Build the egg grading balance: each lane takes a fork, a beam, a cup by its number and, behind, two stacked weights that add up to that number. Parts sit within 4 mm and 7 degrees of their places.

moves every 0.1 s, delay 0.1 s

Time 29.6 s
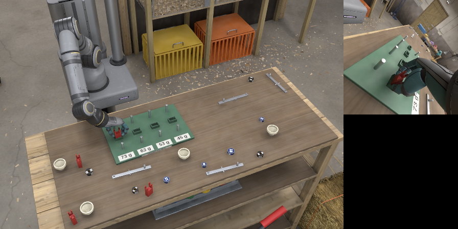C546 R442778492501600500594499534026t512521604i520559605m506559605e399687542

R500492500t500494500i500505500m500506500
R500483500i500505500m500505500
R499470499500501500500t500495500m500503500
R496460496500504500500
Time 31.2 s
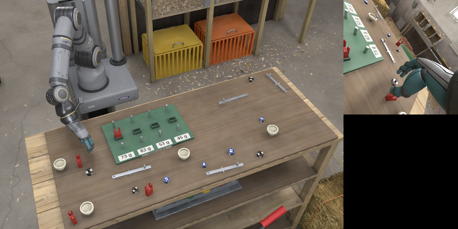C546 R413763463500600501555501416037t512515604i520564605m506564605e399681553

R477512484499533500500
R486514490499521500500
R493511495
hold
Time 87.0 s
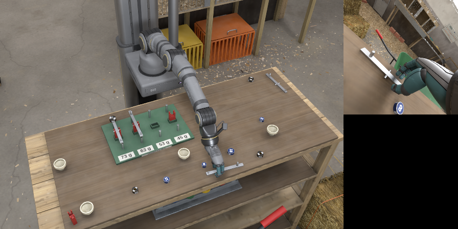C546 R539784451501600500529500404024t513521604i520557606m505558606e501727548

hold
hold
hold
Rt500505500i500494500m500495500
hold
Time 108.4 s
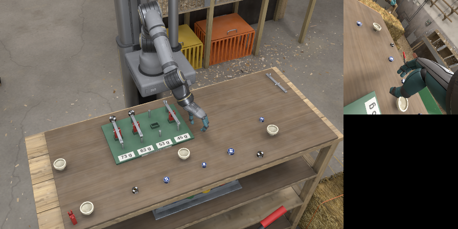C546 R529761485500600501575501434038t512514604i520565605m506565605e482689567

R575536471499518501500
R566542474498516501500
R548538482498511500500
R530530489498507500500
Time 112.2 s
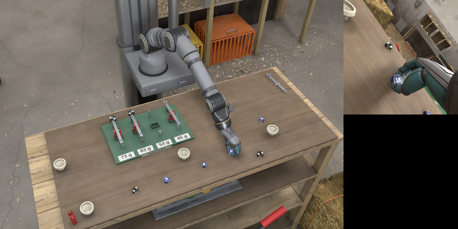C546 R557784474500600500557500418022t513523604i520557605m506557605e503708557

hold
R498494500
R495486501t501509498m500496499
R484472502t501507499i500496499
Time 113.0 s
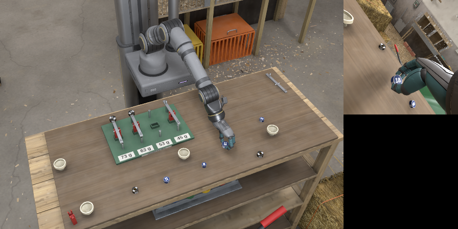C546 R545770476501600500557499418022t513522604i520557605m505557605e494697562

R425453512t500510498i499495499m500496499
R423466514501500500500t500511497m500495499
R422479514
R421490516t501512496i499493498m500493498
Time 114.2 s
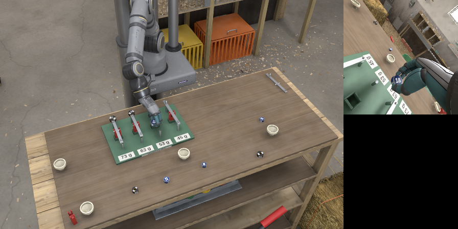C546 R471757492501600500557499418022t512522604i520556605m505557605e467681583

R422499527500500499500
R423500528
R426501528
R434506526
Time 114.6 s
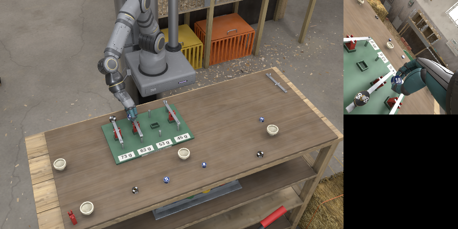C546 R448757501502600500557499418022t512522604i520556605m505557605e462681585

R445511523
R463514516
R478514509
R490510504
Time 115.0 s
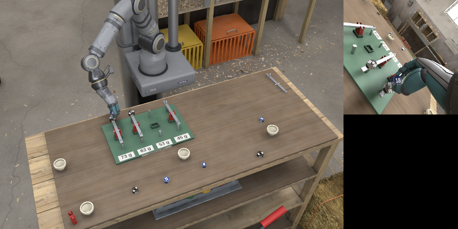C546 R436760506502600500557499418022t512522604i520556605m505557605e458682584

hold
hold
hold
hold
hold
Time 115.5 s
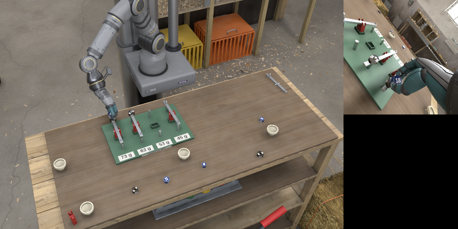C546 R436762506502600500557499418022t512522604i520556605m505557605e458682584

hold
R501500499
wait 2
R502501499500500501500
R503503500498500502500
R504505500
R503506500
R501507499499500501500
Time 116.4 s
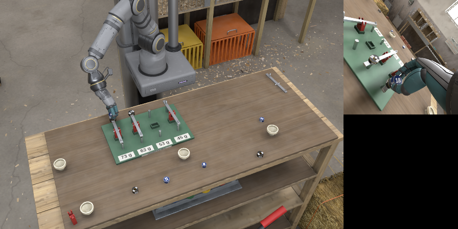C546 R436763506500600499557499418022t512522604i520556605m505557605e458682585

R501507499
R501507499
R501506500
Rt500509498
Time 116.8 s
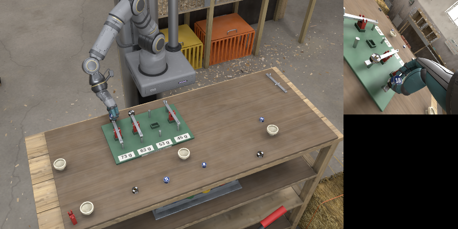C546 R436765506500600498557498418022t512522604i520556605m505557605e458682584

hold
hold
R500500499t500507498i500496499
Rt500503500i500498500m500498500
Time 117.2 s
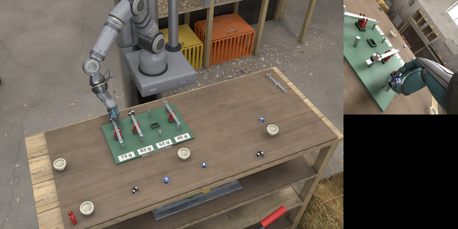C546 R437765506500600498557498418022t512522604i520556605m505557605e458682584

R500499499t500499500i500501500m500501500
hold
Rt500499500i500502500m500502500
R500499499t500498500i500503500m500503500
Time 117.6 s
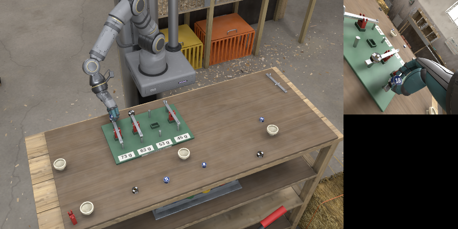C546 R436765506500600498557498418025t512521604i520558605m505558605e458682584

R501493498t500495500i500505500m500505500
R504486495500501500500t501493500i500506500m500506500
R514482483500503500500
R526481470500507500500t501499500i500501500m500501500
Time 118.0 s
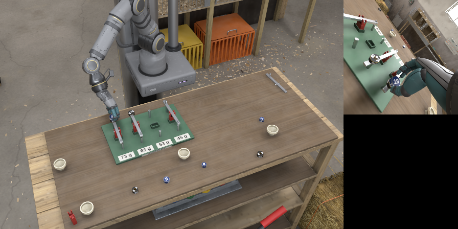C546 R437762505500600498556499417036t512515604i520564605m505564606e459682584

R538486455500510500500m500499500
R547491445501513500500
R553496438500514500500
R556498435500515499500
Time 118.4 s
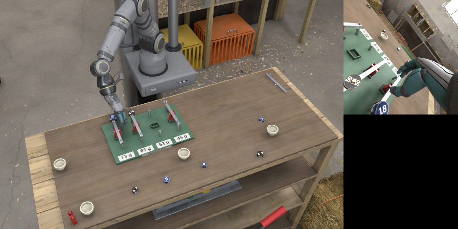C546 R452759488499600499545500411035t513516604i520563605m505563606e462683580

R557499434500515499500
R557500433500515499500
R557503433500515500500
R557509433500515500500
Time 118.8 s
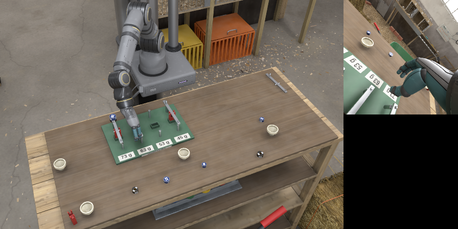C546 R466759470500600500532500405035t513516604i520563605m505563606e467689568

R557520433499515500500
R556531435499515500500
R552540440499514500500
R545544447499512500500
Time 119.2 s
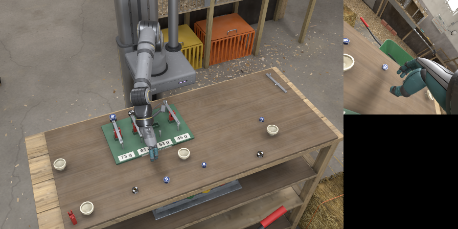C546 R483766451501600501517500401035t513516604i520563605m505563606e478704552

R533539463499509500500
R521530477
R510518490
R504509496
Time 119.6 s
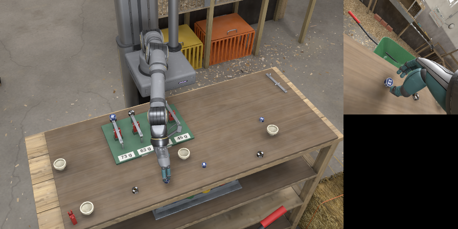C546 R492776441501600500510500400035t513516604i520563605m505563606e483719545

hold
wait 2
R499500500
hold
R499504500
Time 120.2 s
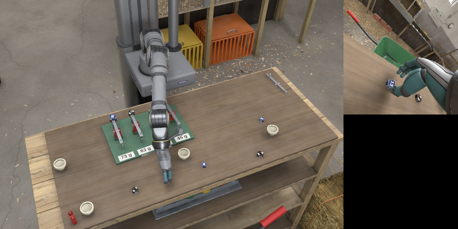C546 R492777441501600500509500400035t513516604i520563605m505563606e483720544

R498510500501501501500
R498516500
R499519500
R500517500
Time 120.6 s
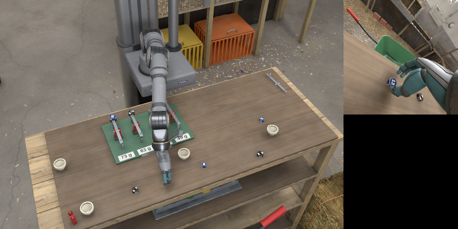C546 R492782441500600501509501400035t513516604i520563605m505563606e483722544

R500512500
R500507500
hold
hold
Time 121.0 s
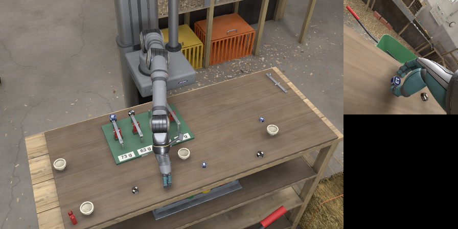C546 R492784441500600501509501400035t513516604i520563605m505563606e483723543

hold
Rt500505500i500494500m500494500
Rt500511500i500489500m500488500
Rt500512500i500488500m500488500
Rt500503499i500498499m500498499
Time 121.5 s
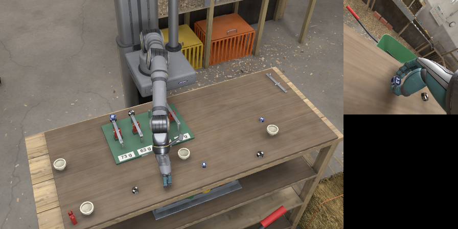C546 R492784441500600501509501400022t513522605i520556606m505556606e483723543

Rt501506498i499498499m500498498
Rt501511496i499496498m500497497
Rm500495498
Ri499494498
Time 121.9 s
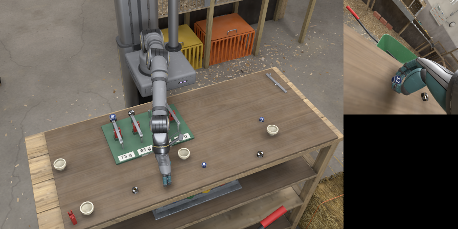C546 R492784441500600501509501400017t513525604i520555605m505554605e483723543

hold
hold
hold
hold
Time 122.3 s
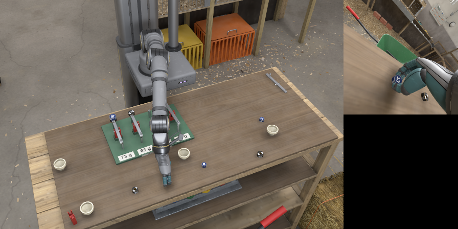C546 R492784441500600501509501400017t513524604i520555605m505554604e483723543

R499500501
hold
hold
hold
hold
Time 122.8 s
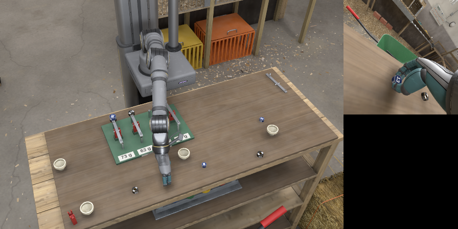C546 R492784441500600501509501400017t513524604i520555605m505554604e483723544

R499494501
R498487504500499500500
R493474513500496499500
R487462524500492499500
R478452540500486499500
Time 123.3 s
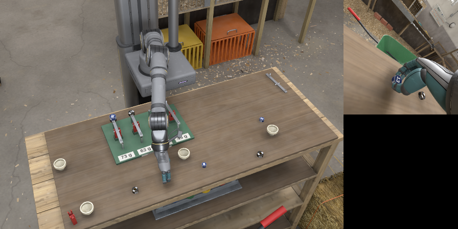C546 R490779444500600500511500401017t513524604i520555605m505554604e482716546

R473448553500482499500
R469448562501478499500e468434550
R468452567501477499500e469444553
R467463568501476499500
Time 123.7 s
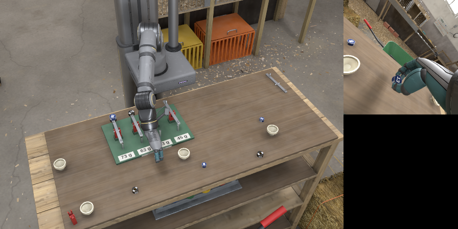C546 R481763460501600500530500405017t513524604i520555605m505554604e473696559

R467475568501476499500
R467486568502476499500
R466493567502476499500
R466497567502476499500
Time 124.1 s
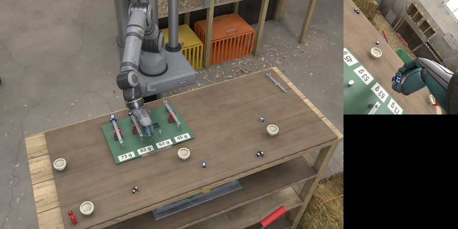C546 R470757483501600502555501417017t513524604i520555605m505554604e466686574

R466499567502476499500
R466500567502476499500
R467502565502477499500t500510498i500495499
R470506558502480499500
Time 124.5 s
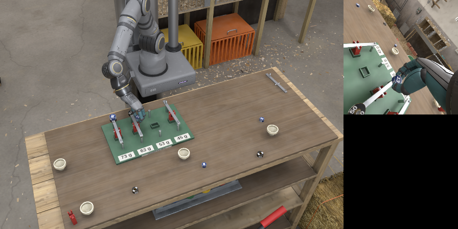C546 R461757501501600503572501430017t513524604i520555605m505554604e463681584

R475511548502483499500
R483514533502488499500
R490514519
R495510509
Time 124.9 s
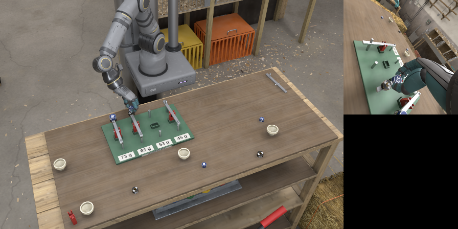C546 R455761513502600505581501442017t512525604i520555605m505554605e462680587

R498506503
hold
hold
hold
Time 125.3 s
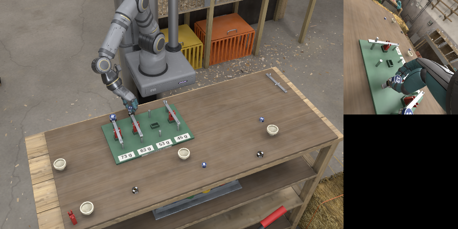C546 R454762514502600505582502442017t512525604i520555605m505554605e462681586

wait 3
R501500499
hold
hold
R500501499500500501500
R501503499502500502500
R501505499
R501506499502500502500
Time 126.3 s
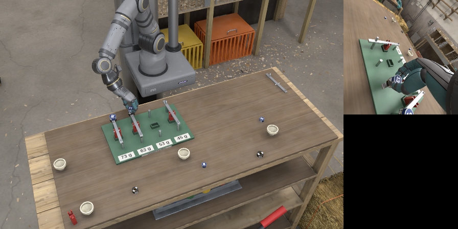C546 R454763514500600506582503443017t512525604i520555605m505554605e462681586

R500507499
R500508500
R500507500
R499506499
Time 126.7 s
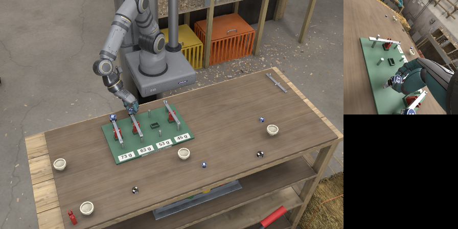C546 R454765514499600507582505443017t512525604i520555605m505554605e462681585

hold
hold
hold
R500500500t501508498m500497500
Rt500503499i500498500m500499500
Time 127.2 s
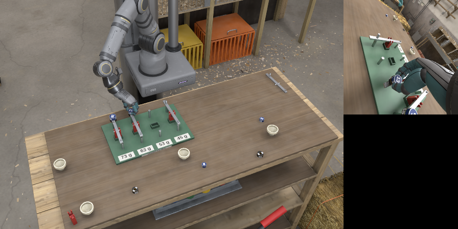C546 R454766514499600507582505443017t512525604i520555605m505554605e461681585

Rt500499500i500501500m500501500
Rt500499500i500501500
Rt500498500i500502500m500502500
R500499499t500498500i500503500m500503500
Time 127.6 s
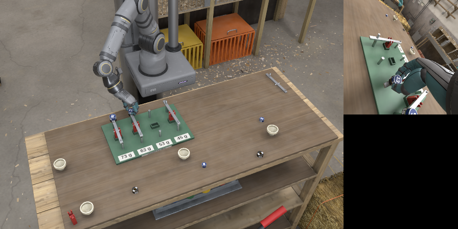C546 R454766514499600507582505443021t512523604i521556605m505555605e461681585

R500493499t500495500i500505500m500506500
R502487498t500494500i500505500m500507500
R510481493i499504500
R520479486499500500500t500498500i499502500m500502500
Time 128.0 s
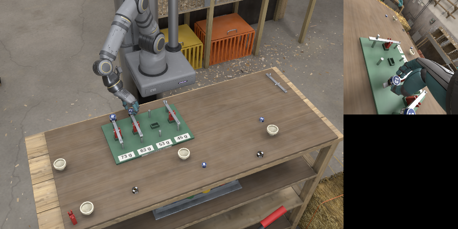C546 R455763513499600507582505442032t512517604i521561605m505562605e462681586

R536484474498500499500t500494500i500506500m500506500
R549491465496500499500t500489500i500511500m500511500
R558498459495500499500t501488500i500511500m500511500
R559504458495501499500
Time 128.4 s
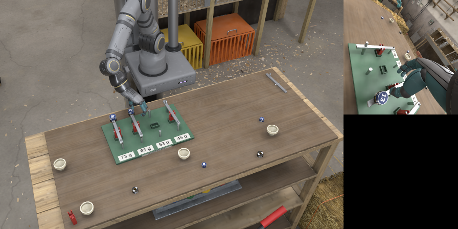C546 R467759504500600504582503442050t512509604i520571605m505571605e464681584

R551508465
R539511474497501499500
R524509484
hold
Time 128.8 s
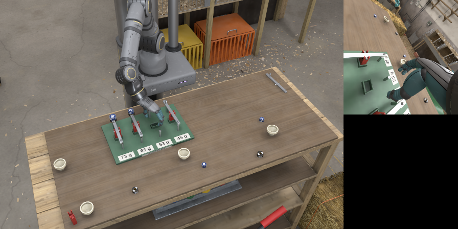C546 R480762495500600501581500442057t513504604i520574605m505574605e466683578

R505502496499500500500
hold
R500500499
hold
hold
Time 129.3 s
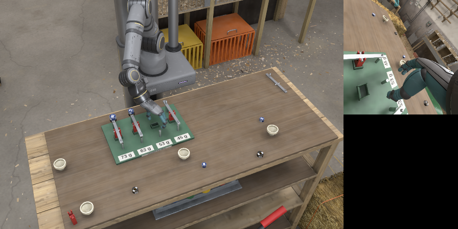C546 R482763494500600500581500442057t513504604i520574605m505574605e466684578

B500495500
B500486500
B500475500
B500465500
B501456500
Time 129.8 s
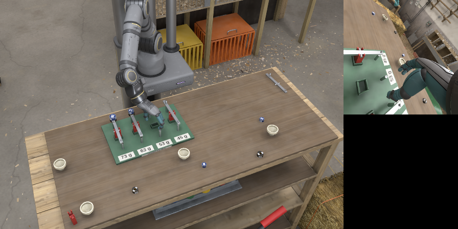C546 R476762492500600500581500442057t513504604i520574605m505574605e457684574

B501448500
B501441501
B500435501
B500431500
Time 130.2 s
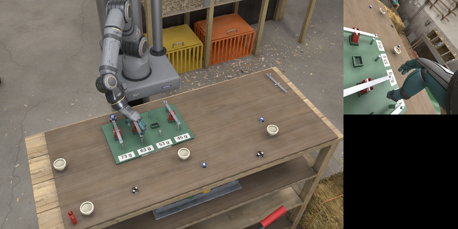C546 R456763483500600500581500442057t513504604i520574605m505574605e436684565

B500428500
B501427500
B501427501
B501429501
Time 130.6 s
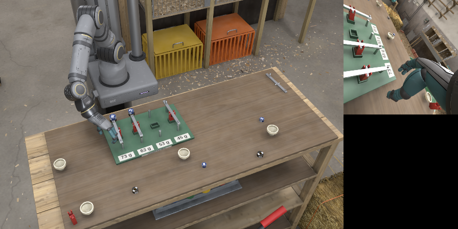C546 R428763472500600500581500442057t513504604i520574605m505574605e409684554

B501433501
B501438500
B500445500
B500452500
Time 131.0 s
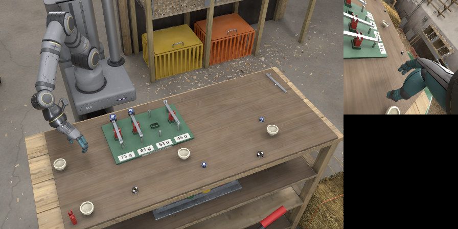C546 R403763462500600500581500442057t513504604i520574605m505574605e385684544

B500461500
B500471500
B500481500
hold
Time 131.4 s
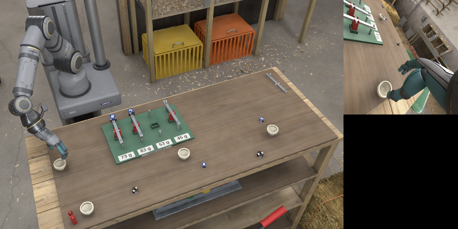C546 R389763456501600500581500442057t513504604i520574605m505574605e373684540

hold
hold
hold
hold
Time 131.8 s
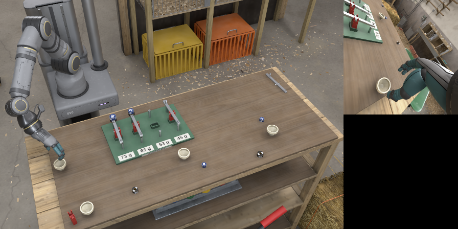C546 R389763456500600500581500442057t513504604i520574605m505574605e372684540

R501504500
R502510501500499500500
R502520501
R501530500
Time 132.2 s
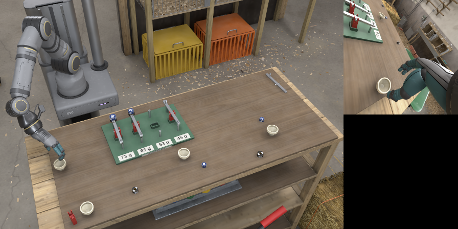C546 R389764456500600500582500442057t513504604i520574605m505574605e372684539

R501537500
R500539500
R500532500
R500523500
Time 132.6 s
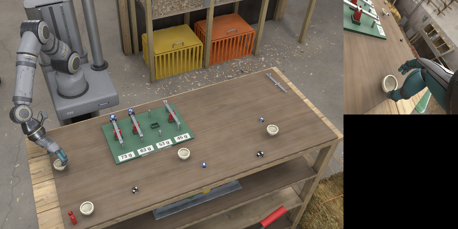C546 R389775456500600500582500443057t513504604i520574605m505574605e370687534

R500514500
R501508500
hold
hold
